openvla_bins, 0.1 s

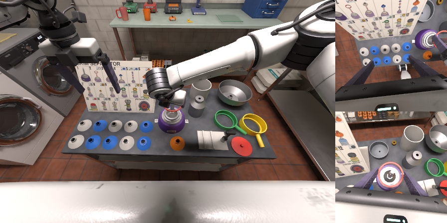R 24 -43 537, 18 11 98, 94 27 -20, 93. L -258 -84 422, 0 58 81, 100 0 0, 128. Base. Camera 588, 0 -58 -81

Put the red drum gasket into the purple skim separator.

128 137 141 128 128 128 181 128 128 128 128 128 128 255 128 128 128
